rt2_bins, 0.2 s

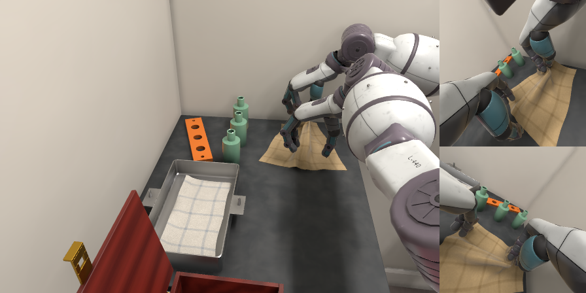R 659 -488 69, 0 1 -100, 100 -5 0, 0, tips 7 59 149, 26 60 154, 5 81 153. L 621 -333 66, 0 0 -100, -98 18 0, 61, tips 21 -17 153, 30 -98 155, 6 -99 154. Base. Camera 590 493 622, 27 -78 -57, -95 -30 -3

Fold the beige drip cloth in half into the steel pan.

0 128 128 128 128 128 128 255 128 128 128 128 128 128 128 128 128 129 127 127 129 128 129 121 128 130 128 128 127 128 128 127 128 128 128 128
